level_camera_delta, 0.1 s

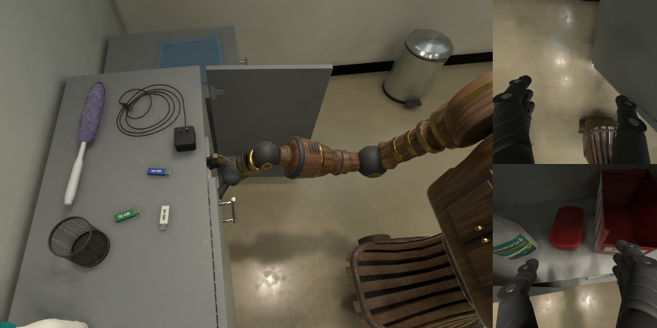R -125 865 441, -76 64 -5, -6 0 100, 120, tips 0 -69 146, 23 69 147, 0 69 147, -23 70 147. L -71 845 -198, 0 100 0, -9 0 100, 126, tips 0 76 145, 23 -74 147, 0 -74 147, -23 -74 147. Camera 1006, 0 86 51, 100 0 0

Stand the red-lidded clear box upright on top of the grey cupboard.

R456506487500502501505t500496499i500501500m500500500r500500500 L500500500
